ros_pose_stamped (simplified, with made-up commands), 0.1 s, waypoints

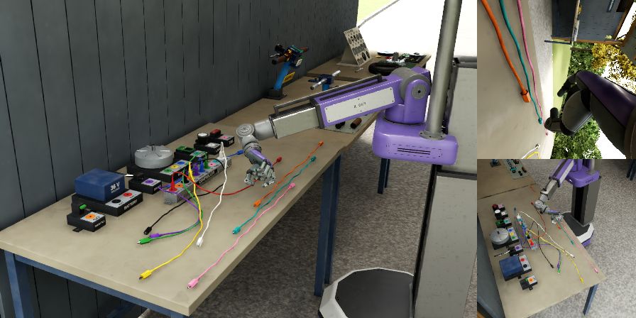R 510 412 73, 11 80 -59, -98 18 7, 11, tips 17 27 104, 18 69 105, 6 36 87, -9 31 78, -18 32 70. Base. Camera 108 1967 805, 27 -89 -37, -96 -29 1
pose: {position: {x: 0.5096, y: 0.4120, z: 0.0733}, orientation: {x: -0.557, y: 0.695, z: 0.314, w: 0.330}}
gripper: {position: 0.0109}
thumb: {thumb_x: 0.0169, thumb_y: 0.0268, thumb_z: 0.1044}
index: {index_x: 0.0176, index_y: 0.0693, index_z: 0.1050}
middle: {middle_x: 0.0062, middle_y: 0.0361, middle_z: 0.0865}
ring: {ring_x: -0.0086, ring_y: 0.0312, ring_z: 0.0785}
little: {little_x: -0.0182, little_y: 0.0323, little_z: 0.0704}
base: {forward: 0.0000, left: 0.0000, turn_left: 0.000}

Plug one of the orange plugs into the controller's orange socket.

pose: {position: {x: 0.5096, y: 0.4121, z: 0.0692}, orientation: {x: -0.559, y: 0.693, z: 0.314, w: 0.330}}
index: {index_x: 0.0171, index_y: 0.0694, index_z: 0.1046}
middle: {middle_x: 0.0061, middle_y: 0.0363, middle_z: 0.0868}
ring: {ring_x: -0.0086, ring_y: 0.0311, ring_z: 0.0780}
little: {little_x: -0.0180, little_y: 0.0325, little_z: 0.0710}
base: {forward: 0.0001, left: 0.0006, turn_left: 0.000}
